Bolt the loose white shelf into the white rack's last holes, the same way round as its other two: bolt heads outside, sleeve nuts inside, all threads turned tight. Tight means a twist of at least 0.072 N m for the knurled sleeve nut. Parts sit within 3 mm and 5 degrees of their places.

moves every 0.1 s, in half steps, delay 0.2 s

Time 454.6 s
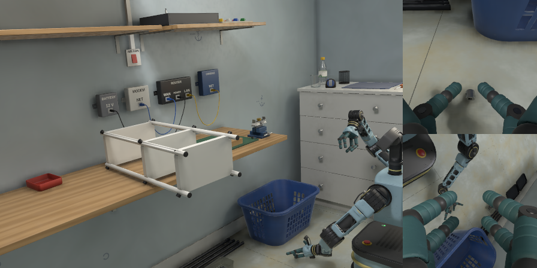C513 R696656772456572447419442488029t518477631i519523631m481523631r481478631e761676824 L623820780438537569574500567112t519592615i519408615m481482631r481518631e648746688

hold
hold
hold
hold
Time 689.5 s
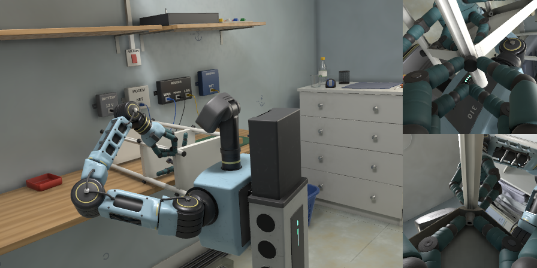C513 R469592588480428434442564449112t518408615i519592615m481511631r481487632e548665637 L467585574555574539581441498011t519514630i519487631m481494628r481505627e414596501

L482506510581610573500
L485502513582610575500
L486500517582610575500e502522534
L488498517581610573500
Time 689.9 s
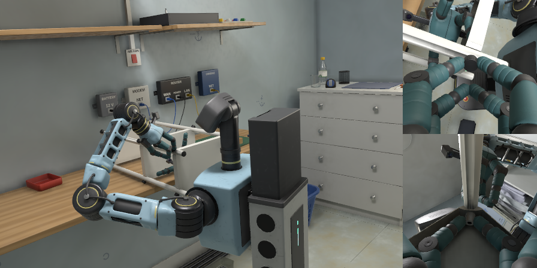C513 R469592587480428434442564449112t518408615i519592615m481511631r481487632e548665637 L464586575549576542574489433011t519514630i519487631m481494628r481505627e414601506

L491494518581610573500
L495490519581610573500
L497488518578606570500
L500490513559578553500
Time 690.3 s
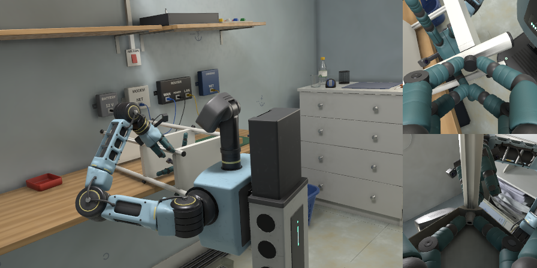C513 R469592587480428434442564449112t518408615i519592615m481511631r481487632e548665637 L462586578546575547519543412011t519514630i519487631m481494628r481505627e414605511

L501494507534546532500
hold
L500498500
hold
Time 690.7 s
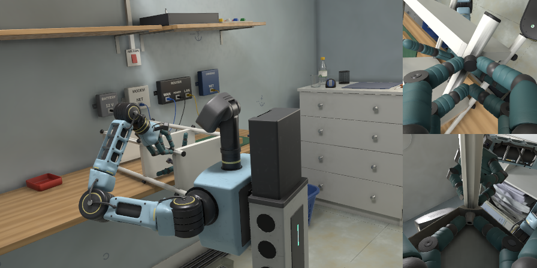C513 R469592587480428434442564449112t518408615i519592615m481511631r481487632e548665637 L462585580546573550478564427011t519514630i519487631m481494628r481505627e415607515

hold
L500500500500500500500t499489496i501517492m500510495r500491495
Lt500496499i500506498m500503499r500497499
Lt500501500i500499500m500499500r500501500
Lt500503500i500497500m500497500r500503500
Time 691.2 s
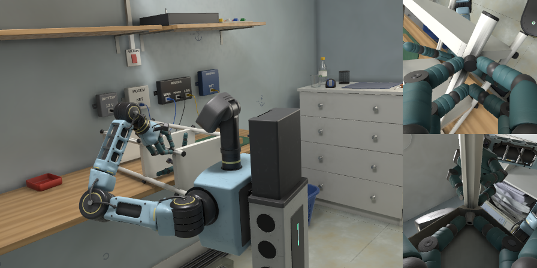C513 R469592587480428434442564449112t518408615i519592615m481511631r481487632e548665637 L462585580546573550477564427012t519515631i519486631m481493628r481505628e415607515

Lt500505500i500495500m500495500r500505500
Lt500506500i500494500m500491502r500510502
Lt500504500m500491502r500511502
Lt499501500m500492502r500509502
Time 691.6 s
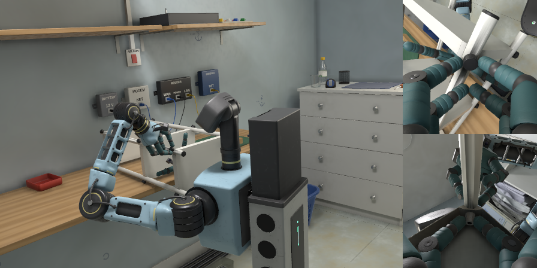C513 R469593588480428434442564449112t518408615i519592615m481511631r481487632e548665637 L462585581546573550478564427022t519520631i519482631m481488628r481510628e415607515

L502498496496494495500i500499500m500494502r500506502
L500500490477468478500
L499502483452436457500r500502501
L501506479433410441500
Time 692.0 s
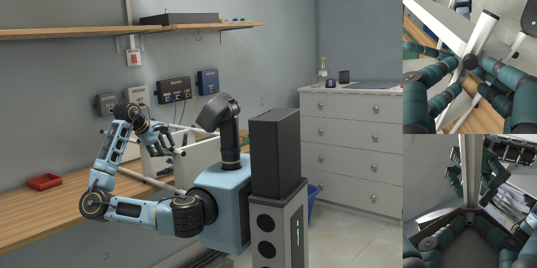C513 R469592588480428434442564449112t518408615i519592615m481511631r481487632e548665637 L462585580546573550482563424026t518521631i519479631m481480631r481519631e415607514

L504506476423396431500r500501500
L508506478420392428500
L512502480419390427500
L516500482419390427500
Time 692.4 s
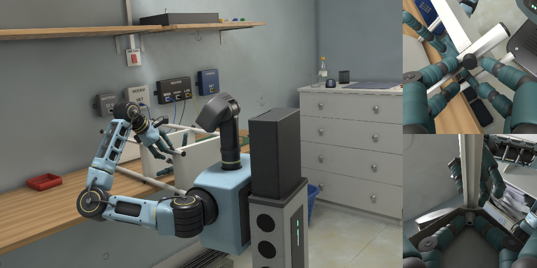C513 R469592588480428434442564449112t518408615i519592615m481511631r481487632e548665637 L462586577547576545540527412025t518521631i519479631m481480631r481520631e414603510

L519496482419390427500e500468462
L521494485419390427500
L521492488419390427500
L521488494419390427500
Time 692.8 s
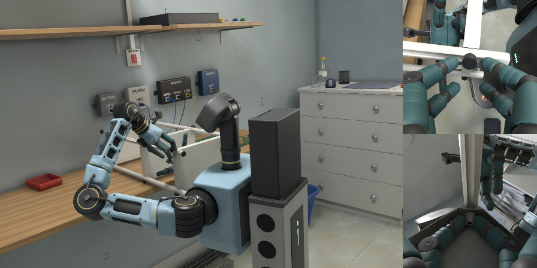C513 R469592588480428434442564449112t518408615i519592615m481511631r481487632e548665637 L464586575551576541579478443025t518521631i519479631m481480631r481521631e414599504

L519486498416390426500
L518484503418390425500
L516482507418390425500
L513482510419390427500e511464466
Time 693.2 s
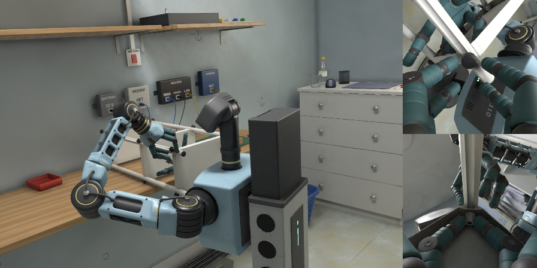C513 R469592588480428434442564449112t518408615i519592615m481511631r481487632e548665637 L467584574557572539571433521025t518521631i519479631m481480631r481521631e414594499

L510482512418390428500
L507484515418390428500
L503486516419390427500
L497488518419388427500
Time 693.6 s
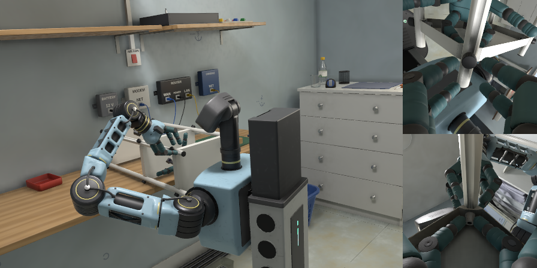C513 R469592587480428434442564449112t518408615i519592615m481511631r481487632e548665637 L469581576560568542515439578025t518521631i519479631m481480631r481521631e416589494

L494490518419390427500
L491494518419390427500
L488498517419390427500
L484500515419390427500e524460470
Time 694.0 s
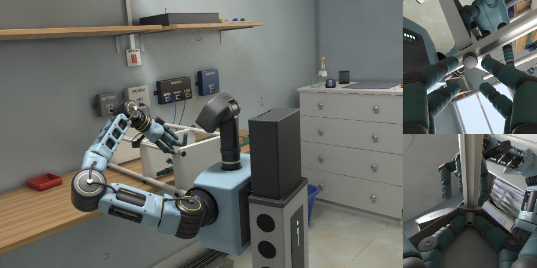C513 R469592588480428434442564449112t518408615i519592615m481511631r481487632e548665637 L468580579559565548449484584025t518521631i519479631m481480631r481521631e418584490

L482502512419390427500
L481506508419390427500
L483510504418390428500
L483512501418390428500
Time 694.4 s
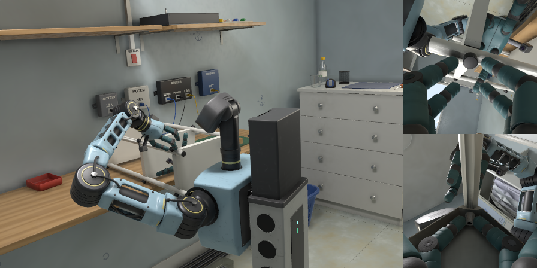C513 R469592587480428434442564449112t518408615i519592615m481511631r481487632e548665637 L466580581555565553417533545025t518521631i519479631m481480631r481521631e422578485

L485514497418388428500
L486516493418388428500
L490518490423394431500
L495514491443422449500
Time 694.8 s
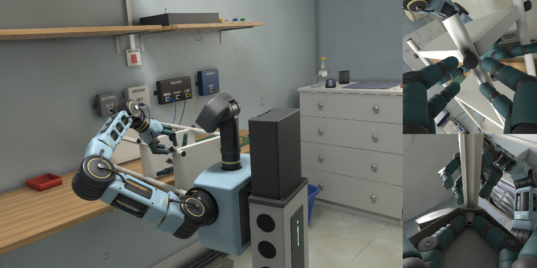C513 R469592588480428434442564449112t518408615i519592615m481511631r481487632e548665637 L463582582548570553437570465025t518521631i519479631m481480631r481521631e426572482

hold
hold
hold
L502500499499498498500
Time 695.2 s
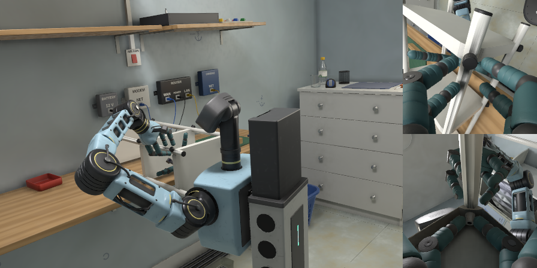C513 R469592588480428434442564449112t518408615i519592615m481511631r481487632e548665637 L462584581546573551469567432025t518521631i519479631m481480631r481521631e429569481

hold
hold
Lt500495500i500506500m500505500r500495500
L500498497t500491500
L500498497501500502500t500496500m500505500r500495500
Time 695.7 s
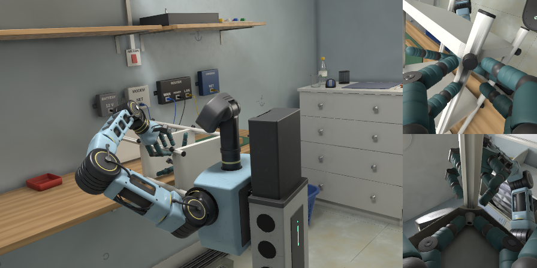C513 R469592588480428434442564449112t518408615i519592615m481511631r481487632e548665637 L462584581546573551471567431024t518520631i519480631m481480631r481520631e429569481

L502498499505504503500t500496500i500506500m500505500r500495500
L505494503526532522500t500501500i500501500m500505500r500495500e496506501
L508488506548564543500t500494498i500509496m500508497r500493497
L512486508566590562500t500489495i500517492m500514493r500486493
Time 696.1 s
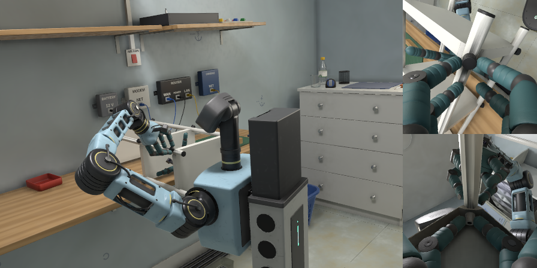C513 R469592587480428434442564449112t518408615i519592615m481511631r481487632e548665637 L462584580546572551470567432015t518515631i519484632m481486631r481514631e429569480

L515484506575602570500t500484493i500523489m500519490r500482490
L518484503580608572500m500514492
L520484499581610573500m500512494r500488494
L522486495581610573500
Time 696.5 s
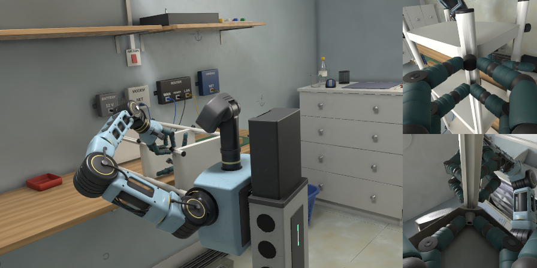C513 R469592587480428434442564449112t518408615i519592615m481511631r481487632e548665637 L463582582549569554428567479012t518514630i519486631m481495627r481506627e425574483

L521488491584610574500
L521492488582610572500
L520494484582610572500e476538525
L518498480581610573500e480534526
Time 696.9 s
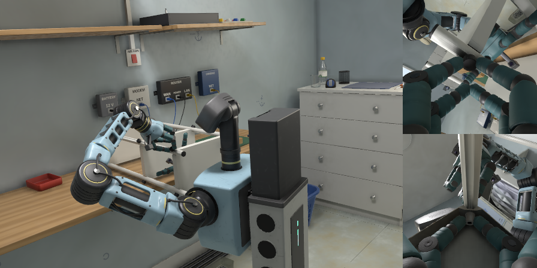C513 R469592587479428434442564449112t518408615i519592615m481512631r481487632e548665637 L466580581554565553418529549012t518514630i519486631m481495627r481506627e420580486

L515502480582610575500e482534525
L511506478582610575500e483534530
R503500497501500502500 L508508478582610575500
L503510479581610573500
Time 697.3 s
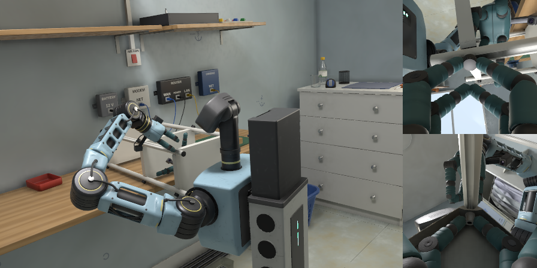C513 R469592588479428434442564449112t518408615i519592615m481512631r481487632e548665637 L469581578559565547468466588012t518514630i519486631m481495627r481506627e417585490

L499512480581610573500
L496514483581610573500
L492516484582610575500
L488516489582610575500
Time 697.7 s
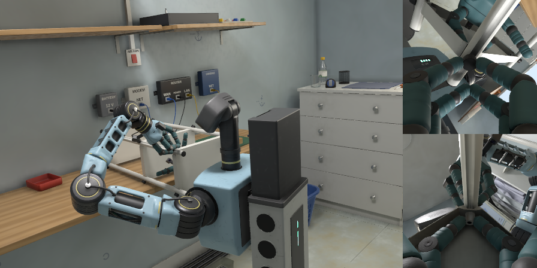C513 R469593587480428433442564449112t518408615i519592615m481511631r481487632e548665637 L469582575559569542528433569011t518514630i519486631m481495627r481506627e415591495

L485514491582610575500e494528531
L483512496581612573500
L482512500581610573500
L481508505581610573500
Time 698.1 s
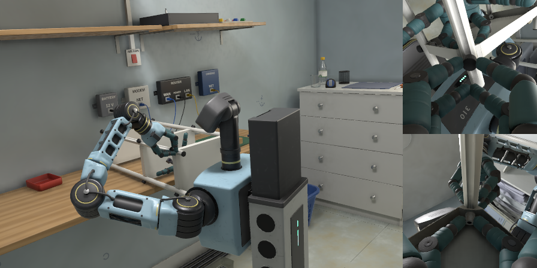C513 R469593587480428433442564449112t518408615i519592615m481511631r481487632e548665637 L467585574555574540581441497011t518514630i519486631m481495627r481506627e414596500

L481506508582610575500
R502498499 L483502511582610575500
L487500516582610575500
L488496517582610575500
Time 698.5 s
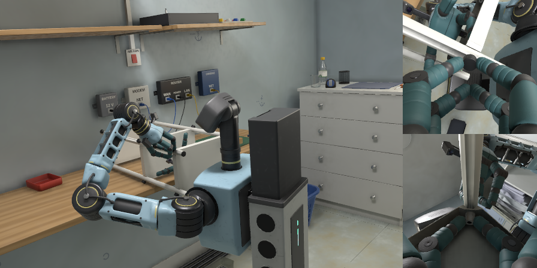C513 R469592587480428433442564449112t518408615i519592615m481511631r481487632e548665637 L464587575549576542574489433012t518514630i519486631m481495627r481506627e414601506

L491494518581610573500
L495490519582610575500e504524530
L497488518577604572500
L500490513557578554500
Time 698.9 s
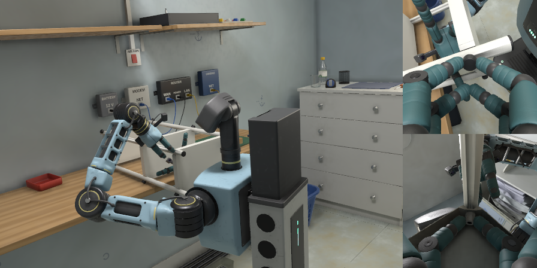C513 R469592587480428433442564449112t518408615i519592615m481511631r481487632e548665637 L462586578546575547519544412011t518514630i519486631m481495627r481506627e414605512

L501492507534546532500
hold
hold
hold
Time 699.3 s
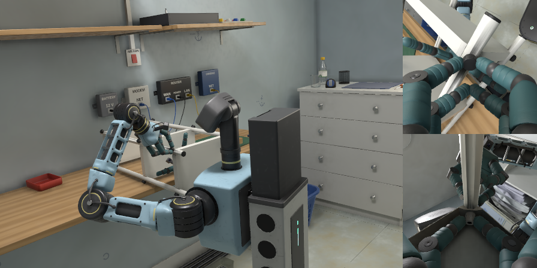C513 R469592587480428433442564449112t518408615i519592615m481511631r481487632e548665637 L462585580546573551479564427011t519514630i519486631m481495627r481506627e415607514

hold
Lt500489496i500517493m500509496r500491496
Lt500496499i500506498m500503499r500497499
Lt500501500i500499500m500499500r500501500
Lt500503500i500497500m500497500r500503500
